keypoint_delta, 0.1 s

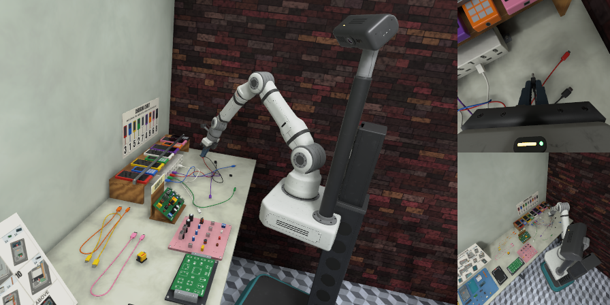R -69 679 1635, -32 93 20, 54 0 84, 9. Base. Camera 1549, 4 37 93, 99 -12 0

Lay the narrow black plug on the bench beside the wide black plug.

R509497506518501524515501504
